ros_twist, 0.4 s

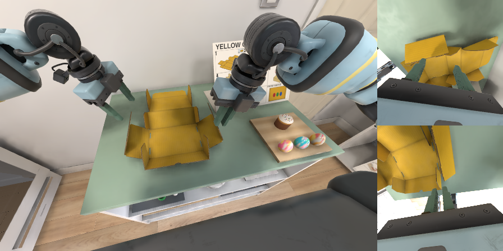R 434 -161 172, 1 22 -98, -5 -98 -22, 13. L 552 119 176, 8 -24 -97, 88 -44 18, 69. Base. Head -12 50. Camera 207 -16 452, 63 -13 -77, -21 -98 0

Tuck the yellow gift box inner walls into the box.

right_twist: {linear: {x: -0.065, y: 0.076, z: -0.081}, angular: {x: -0.46, y: 0.02, z: -0.01}}
right_gripper: {position: 0.000}
left_twist: {linear: {x: 0.084, y: -0.077, z: -0.067}, angular: {x: 0.51, y: 0.50, z: 0.90}}
left_gripper: {position: 0.059}
cmd_vel: {linear: {x: 0.000, y: 0.000}, angular: {z: 0.000}}
head: {pan: 0.00, tilt: 0.00}
